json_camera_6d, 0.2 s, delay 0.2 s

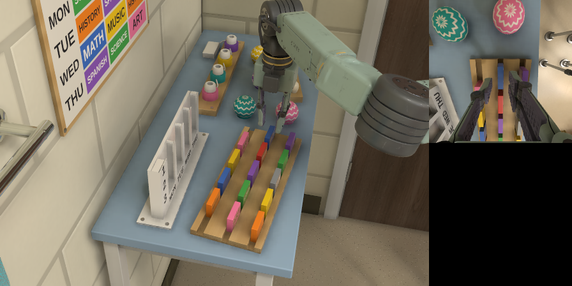R 127 -53 1161, -2 78 62, 94 22 -26, 29. Base. Camera 757, 1 -78 -62
{"arm": {"position": [0.127, -0.053, 1.161], "rotation": [0.342, -0.581, 0.738, 0.939, 0.224, -0.259], "gripper": 0.029}, "base": [0.000, 0.000, 0.000]}

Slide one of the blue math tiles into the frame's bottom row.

{"arm": {"position": [0.127, -0.044, 1.168], "rotation": [0.345, -0.581, 0.738, 0.939, 0.228, -0.260], "gripper": 0.029}, "base": [0.000, 0.000, 0.000]}
